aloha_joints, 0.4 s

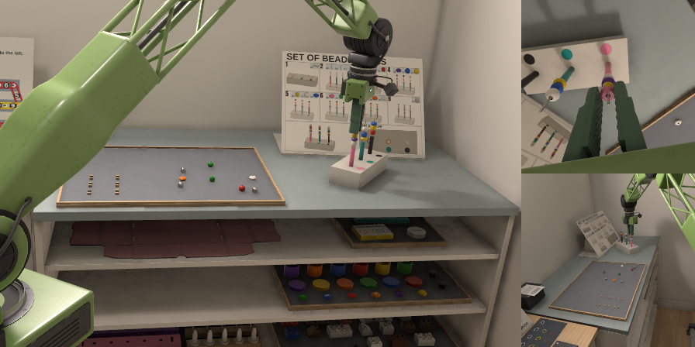R joints 20 46 75 0 59 69, 951 -325 132, 0 0 -100, -100 -2 0, 16. Torso joints 547. Base. Camera -543 -702 579, 86 36 -35, 41 -91 8
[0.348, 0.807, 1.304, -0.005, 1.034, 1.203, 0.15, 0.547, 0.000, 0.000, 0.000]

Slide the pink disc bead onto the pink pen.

[0.351, 0.807, 1.303, 0.005, 1.034, 1.195, 0.30, 0.547, 0.000, 0.000, 0.000]
